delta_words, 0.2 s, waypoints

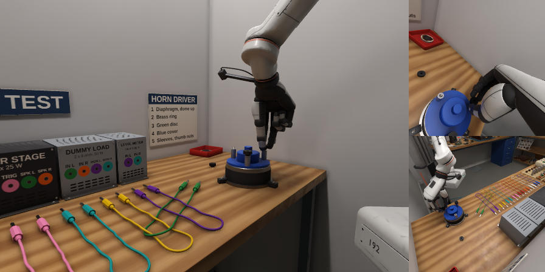R 191 121 702, 0 100 0, 53 0 85, 17, tips 21 46 176, 34 84 178, 9 84 177, -14 58 81, -31 59 73. Base. Camera 1038, 0 14 99, 100 0 0

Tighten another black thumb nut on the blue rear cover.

R down 1 away 2 cw 26 tipright 1 close 15t501514496i499494498m500495498r500502498l500500499 B500500500
